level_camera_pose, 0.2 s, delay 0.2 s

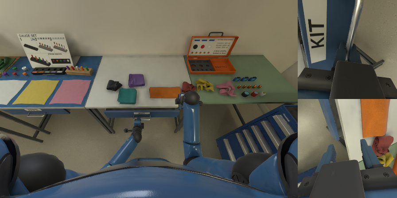R 208 659 406, 0 90 43, -1 -43 90, 59. L -84 874 382, -1 58 82, 1 82 -58, 12. Base. Head 0 56. Camera 1569, 0 83 56, 100 0 0
R552665352500590543499457590059 L479718345499558582501582442012 B500500500 E500500

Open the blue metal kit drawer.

R552665351500590543499457590059 L479718337500560580500580440009
